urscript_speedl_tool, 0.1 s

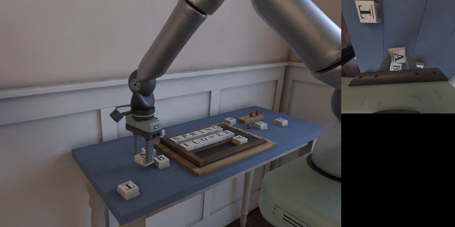R -77 362 694, 0 100 0, -72 0 69, 39. Base. Camera 1212, 0 31 95, 100 -1 0

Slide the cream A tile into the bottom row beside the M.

speedl(in_tool([-0.186, -0.061, -0.077, -0.01, 0.00, 0.17]), a=5)
rq_move(186)
set_base([0.000, 0.000, 0.00])
